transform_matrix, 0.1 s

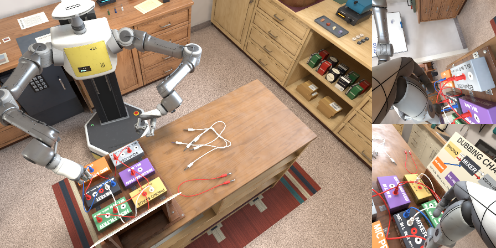R 790 -133 216, -7 8 -99, 68 73 1, 12, tips 16 31 122, 18 71 124, 7 47 80, -11 43 71. L 648 164 168, 70 -50 -51, 58 82 0, 13, tips 16 -30 122, 18 -71 123, 7 -47 80, -11 -43 71. Base. Camera 1349 121 1288, -52 20 -83, 34 94 2
right matrix: -0.725 0.685 -0.070 0.790 0.681 0.729 0.075 -0.133 0.103 0.007 -0.995 0.216; gripper: 0.012; thumb: 0.016 0.031 0.122; index: 0.018 0.071 0.124; middle: 0.007 0.047 0.080; ring: -0.011 0.043 0.071
left matrix: -0.415 0.579 0.702 0.648 0.293 0.815 -0.500 0.164 -0.861 -0.001 -0.508 0.168; gripper: 0.013; thumb: 0.016 -0.030 0.122; index: 0.018 -0.071 0.123; middle: 0.007 -0.047 0.080; ring: -0.011 -0.043 0.071
base: 0.000 0.000 0.000

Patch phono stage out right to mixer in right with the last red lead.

right matrix: -0.629 0.767 -0.128 0.792 0.748 0.642 0.167 -0.110 0.210 0.010 -0.978 0.214; thumb: 0.016 0.030 0.122
left matrix: -0.426 0.577 0.697 0.648 0.300 0.817 -0.493 0.165 -0.854 -0.001 -0.521 0.168; thumb: 0.017 -0.030 0.122; index: 0.018 -0.071 0.124; ring: -0.011 -0.044 0.071
